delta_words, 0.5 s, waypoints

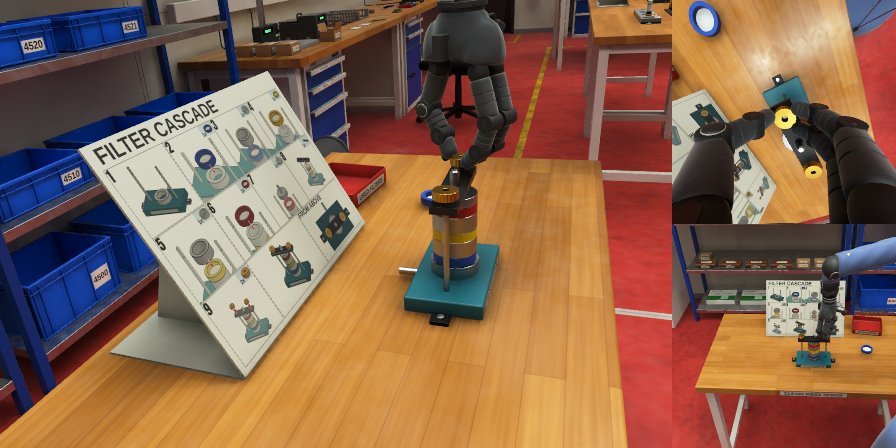R 150 240 746, 1 100 0, 64 0 -77, 21, tips 0 -23 176, 15 18 177, -15 22 178. Base. Camera 1254, -4 41 91, 100 9 0

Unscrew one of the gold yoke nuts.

R left 2 up 1 near 4 ccw 56 close 14t500509497i500496499m500493498 B500500500
